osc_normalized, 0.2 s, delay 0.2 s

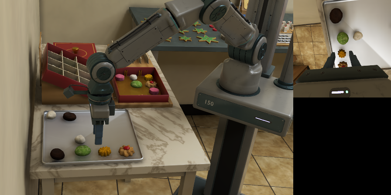R 601 -269 55, -1 0 -100, -78 -63 0, 45. Base. Camera 1488 283 755, -80 -37 -47, -46 88 10

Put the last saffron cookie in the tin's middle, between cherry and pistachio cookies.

[-0.036, 0.062, -0.131, 0.000, 0.000, 0.000, 0.19, 0.000, 0.000, 0.000]
